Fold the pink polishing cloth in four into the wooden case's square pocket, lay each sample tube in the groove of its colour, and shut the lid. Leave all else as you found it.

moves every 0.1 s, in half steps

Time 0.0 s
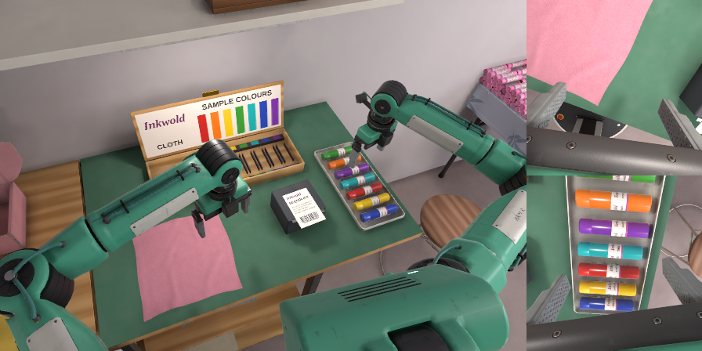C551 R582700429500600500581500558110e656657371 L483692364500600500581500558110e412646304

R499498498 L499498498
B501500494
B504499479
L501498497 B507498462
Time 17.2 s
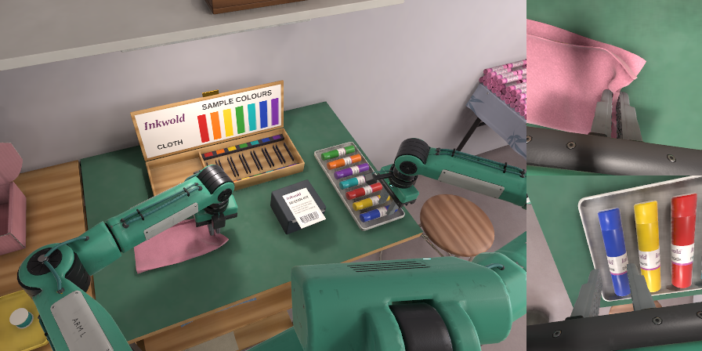C551 R596718397501600499464501593030e675653349 L474729379493600498593507535006e408668318

L484470492
L479450491
L481440491
L484444492
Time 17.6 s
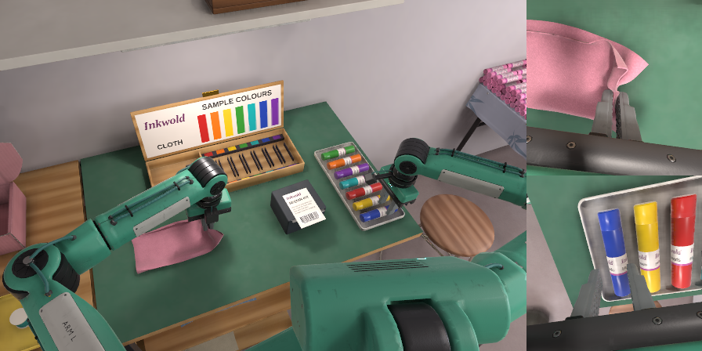C551 R596718397501600499464501593030e675653349 L470719377493600498593508535006e405664316

L489460494
L494478496
Le501490502
hold
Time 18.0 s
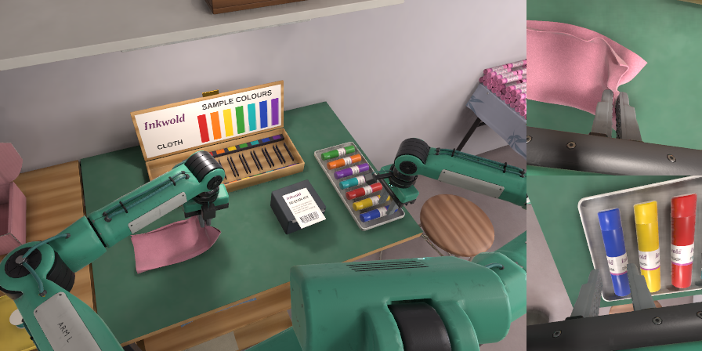C551 R596718397501600499464501593030e675653349 L469715377493600498593508535006e404661315

hold
L498500496
hold
hold
L498500496
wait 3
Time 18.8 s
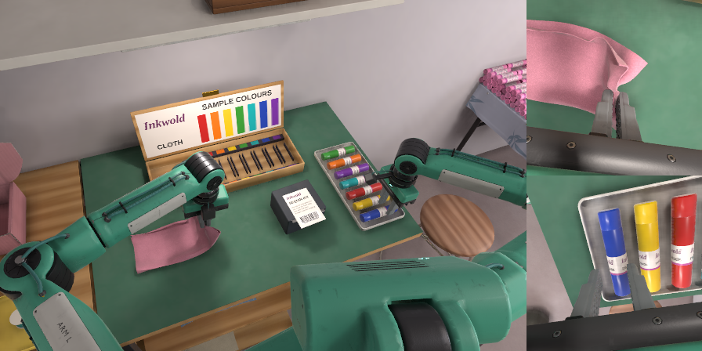C551 R596718397501600499464501593030e675653349 L468716377493600498593508535006e404661315

L481486491504500488500
L461472484509500475500
L438460476514500462500
L427456470518500454500
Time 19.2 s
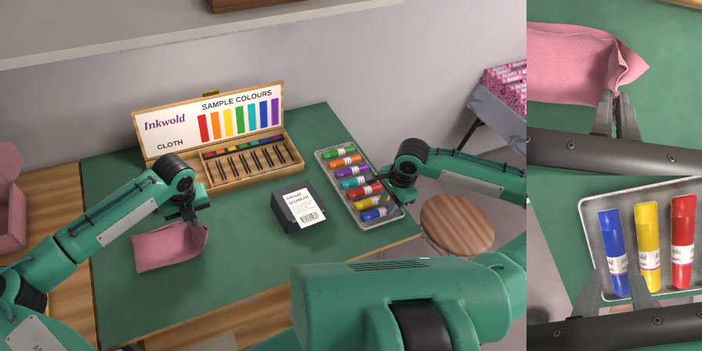C551 R596718397501600499464501593030e675653349 L459710374513599505593486535006e395662303

L419466467519500451500
L416486465518500454500
L417508467516500456500e457536377
L420524470515500459500e471536389
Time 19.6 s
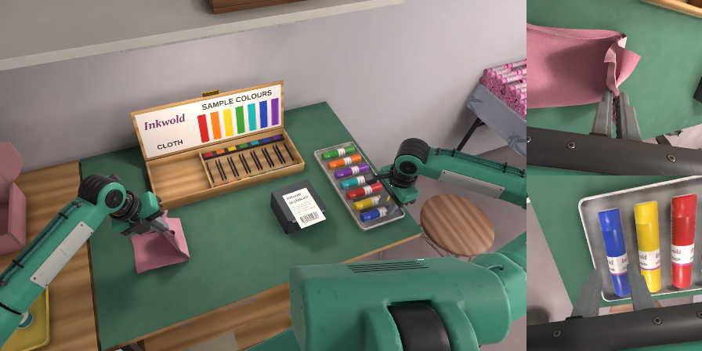C551 R596718397501600499464501593030e675653349 L442708367544588516583453531006e382669276

L427536470514500462500e482534406
L432542472514500466500
L442546476511500474500
L452550479506500482500
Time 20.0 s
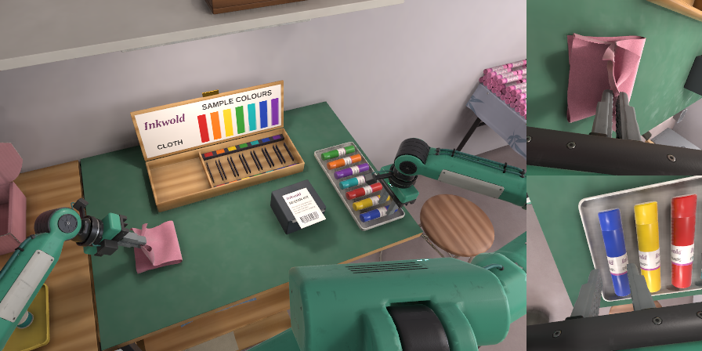C551 R596718397501600499464501593030e675653349 L429717362562575523570433526005e379676258

L465546484504500488500
L473540487503500492500
L486522493
hold
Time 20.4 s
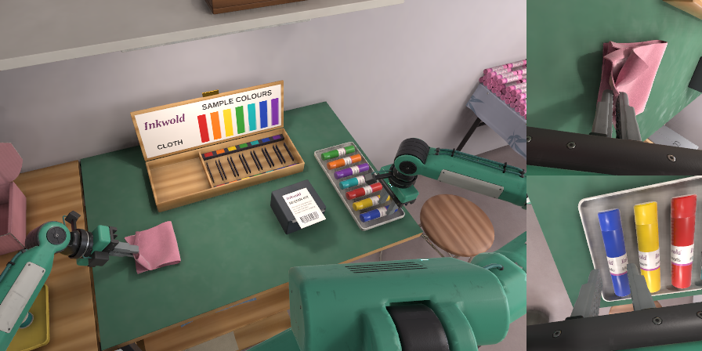C551 R596718397501600499464501593030e675653349 L424724360566571525567430525005e380680254

L500498500
hold
hold
L501498497500500500515
hold
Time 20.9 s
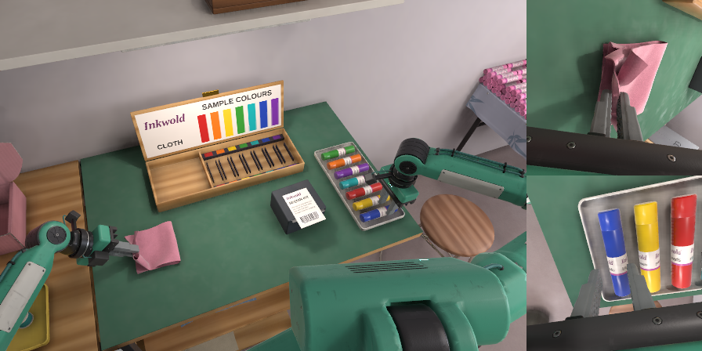C551 R596718397501600499464501593030e675653349 L424724360566571524567430525018e380680254

hold
hold
hold
hold
L499498498
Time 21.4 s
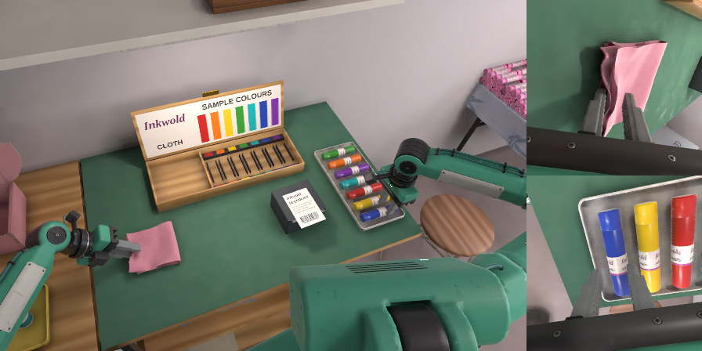C551 R596718397501600499464501593030e675653349 L424724360566571524567430525020e380680254

L489486494
L474468489
L469454487499500503500
L476450488497500508500
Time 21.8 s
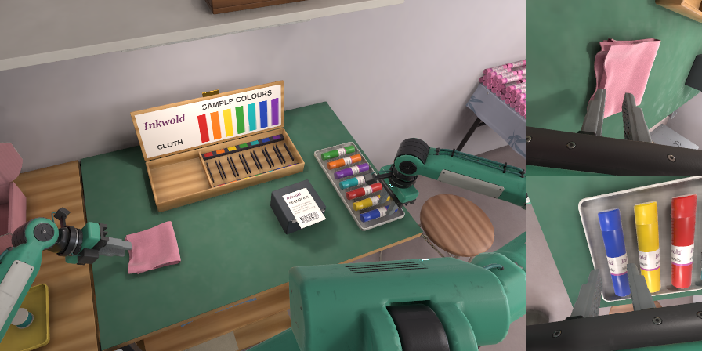C551 R596718397501600499464501593030e675653349 L419718359565572524568431526020e379677252

L509464501490500524500
L548486517485500541500
L574498526480500552500e506472588
L577498529480500556500e515468609
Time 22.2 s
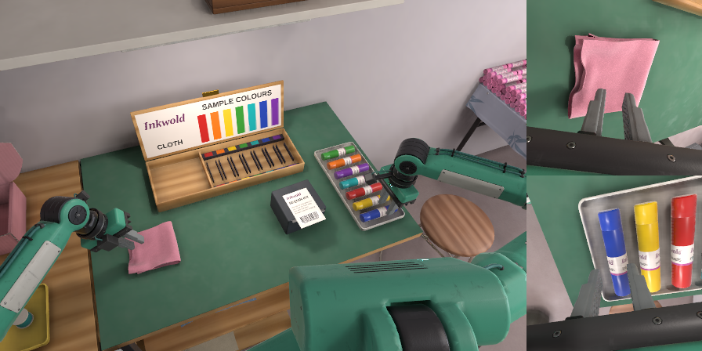C551 R596718397501600499464501593030e675653349 L429715362541590515584457532020e379672262

L574496526480500556500e525466622
L571494525479500554500
L559494521482500546500
L548494517487500536500
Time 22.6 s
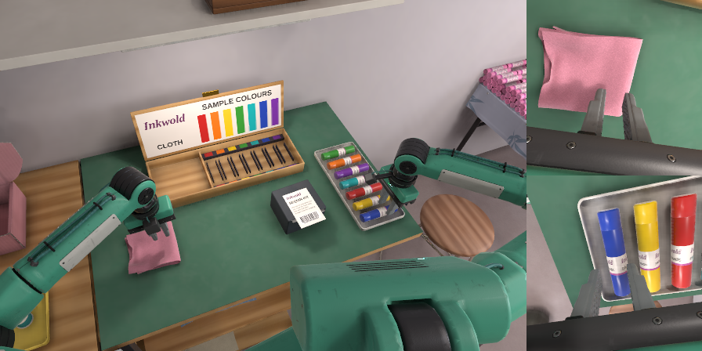C551 R596718397501600499464501593030e675653349 L443714367506600502593494535020e385665287

L527496508494500522500
hold
L498498496
L498498496499500498500
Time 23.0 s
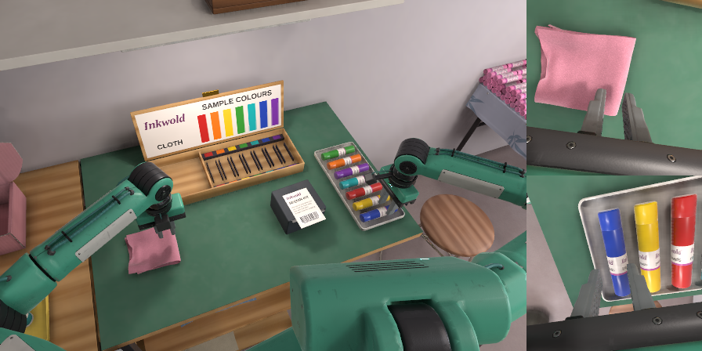C551 R596718397501600499464501593030e675653349 L445714368499600500594500535020e389664294

hold
L502500499500500500519
L501514502
L500532504
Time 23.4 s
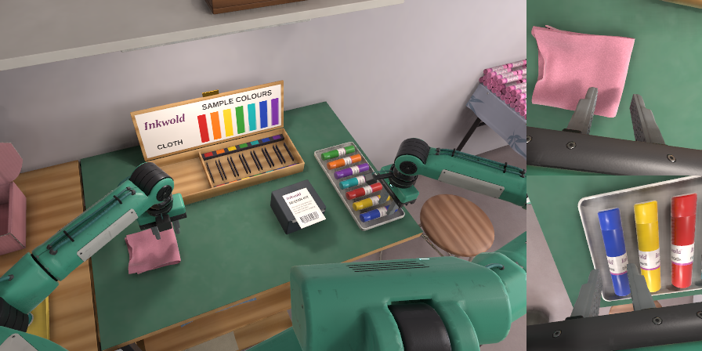C551 R596718397501600499464501593030e675653349 L445716369499600500594500535039e389664294

L498546505499502498500
L500550504
L501548502
L499544498
